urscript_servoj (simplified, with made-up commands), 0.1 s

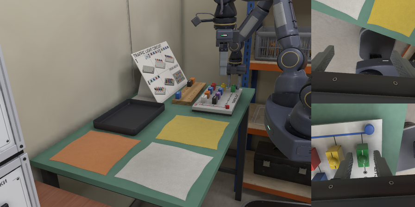R joints 23 12 -14 125 -24 33 84, 292 -394 62, 0 0 -100, -98 21 0, 40. L joints -30 3 -14 97 -19 86 19, 369 210 323, 0 0 -100, 0 -100 0, 110. Torso joints 495. Base. Camera 390 1112 550, 21 -91 -37, -98 -20 -4
right: servoj([0.4063, 0.2179, -0.2479, 2.1745, -0.4122, 0.5785, 1.4669])
right: rq_move(163)
left: servoj([-0.5281, 0.0451, -0.2402, 1.6976, -0.3256, 1.5083, 0.3261])
left: rq_move(0)
set_torso([0.495])
set_base([0.000, 0.000, 0.0000])

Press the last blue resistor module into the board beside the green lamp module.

right: servoj([0.3883, 0.1606, -0.2396, 2.1591, -0.4011, 0.6554, 1.4609])
